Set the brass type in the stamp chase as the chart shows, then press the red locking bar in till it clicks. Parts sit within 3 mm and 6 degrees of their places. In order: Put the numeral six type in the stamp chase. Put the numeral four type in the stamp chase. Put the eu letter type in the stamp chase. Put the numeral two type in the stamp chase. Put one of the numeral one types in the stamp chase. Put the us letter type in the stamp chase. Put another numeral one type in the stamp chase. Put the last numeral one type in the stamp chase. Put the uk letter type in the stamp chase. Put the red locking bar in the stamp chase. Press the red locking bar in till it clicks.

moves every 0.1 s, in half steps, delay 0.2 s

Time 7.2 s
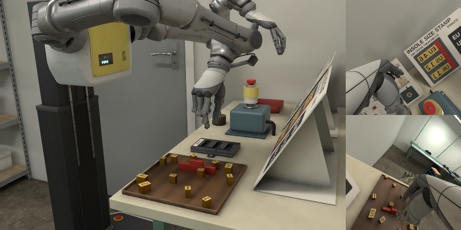C517 R524575474500600499431499428014t515530634i516572635m506547580r489544571e480492445 L580535563500600500412500547103t509510633i525388635m506387635r489387631e548526653

R506564510503540499500e515558515 L496498498
R503552506503524499500e509548509 Le501504498
R498540504501510498500
R497528501
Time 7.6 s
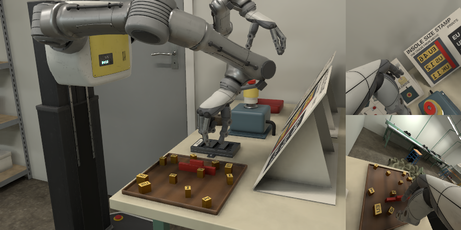C517 R526590477499600500410499457015t515529635i516573636m507547580r489544571e486502450 L580535562500600500412500547103t509510633i525388635m506387635r489387631e548526653

R497518501501500498500
R498508499
hold
hold
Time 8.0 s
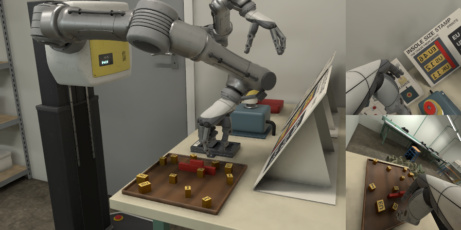C517 R527596478500600500409500460015t515529635i516573636m507547580r489544571e487507451 L580535563500600500412500547103t509510633i525388635m506387635r489387631e548526653

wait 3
R496498500
R494498499
hold
hold
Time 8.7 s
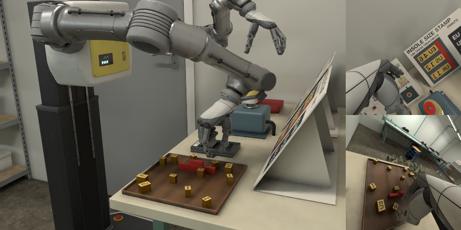C517 R526596477500600500409500459015t515529635i516573636m507547580r489544571e486508451 L580535562500600500412500547103t509510633i525388635m506387635r489387631e548526653

R497504496500502500500t500501500i500499500
R497512494
R498522492500502500500
R498526495
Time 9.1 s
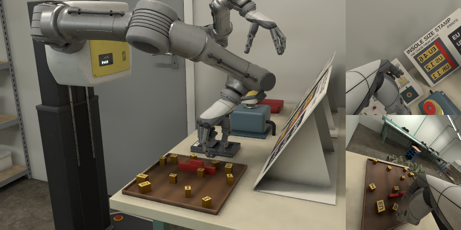C517 R526596477500600500408500460015t515529635i516573636m507547580r489544571e486508451 L580535563500600500412500547103t509510633i525388635m506387635r489387631e548526653

R497522496
R496516498t500502500i500498500
R498510499t501506500i500494500
R498504499
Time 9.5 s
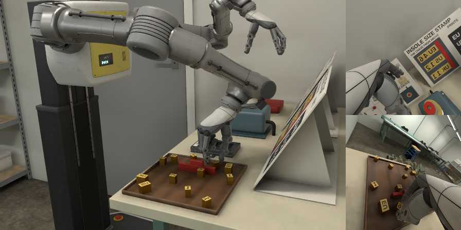C517 R526602476500600500408500461014t515530635i516572636m507547580r489544571e486511451 L580535562500600500412500547103t509510633i525388635m506387635r489387631e548526653

Rt501505500i501494500
Ri501494500
Rt500503499i500496499
Rt501509497i501492497m500500498r500500498
